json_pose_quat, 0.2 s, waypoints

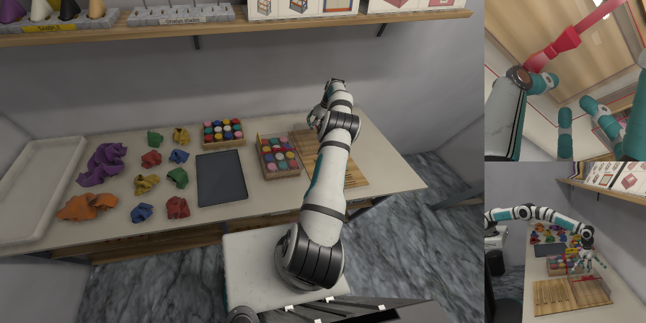R 715 -373 137, 5 1 -100, -2 100 0, 36, tips 0 -26 147, 113 -36 129, 15 21 146, -15 21 146, -111 -36 131. Base. Camera 16 170 854, 58 -9 -81, -16 -99 0
{"arm": {"position": [0.715, -0.373, 0.137], "rotation": [0.026, -0.011, 1.000, 0.002], "gripper": 0.036, "thumb": [0.000, -0.026, 0.147], "index": [0.113, -0.036, 0.129], "middle": [0.015, 0.021, 0.146], "ring": [-0.015, 0.021, 0.146], "little": [-0.111, -0.036, 0.131]}, "base": [0.000, 0.000, 0.000]}

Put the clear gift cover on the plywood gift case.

{"arm": {"position": [0.715, -0.372, 0.137], "index": [0.113, -0.037, 0.129], "middle": [0.016, 0.021, 0.146], "little": [-0.113, -0.037, 0.129]}, "base": [-0.007, -0.033, 0.000]}
